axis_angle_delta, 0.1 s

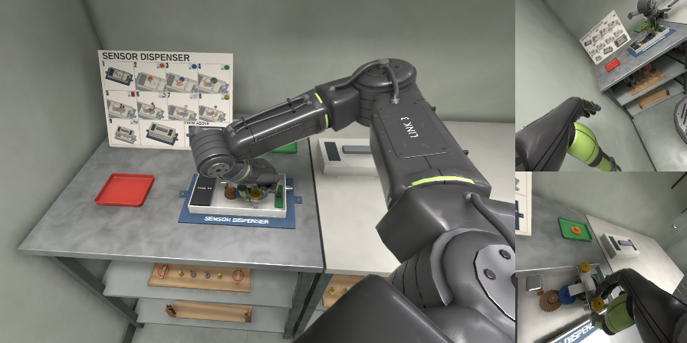R 411 -276 875, 1 1 -100, 4 -100 -1, 30, tips 15 24 125, 24 70 125, 7 69 125, -10 41 66, -22 39 60. L 268 415 1075, 0 0 -100, -85 53 0, 96, tips 15 12 123, 21 -106 124, 4 -106 125, -13 -107 122, -28 -104 102. Base. Head -36 45. Camera 86 -47 1349, 57 -41 -71, -59 -81 0

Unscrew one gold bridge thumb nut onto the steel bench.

right position: 0.0 0.0 0.0; rotation: 0.26 0.48 0.83 0.1; gripper: 3.0; thumb: 0.0 0.0 0.0; index: 0.0 0.0 -0.1; middle: 0.0 0.0 0.0; ring: 0.0 0.0 -0.1; little: 0.1 0.1 -0.1
left position: 0.0 0.0 0.0
base: 0.0 0.0 0.0
head: 0.1 0.0
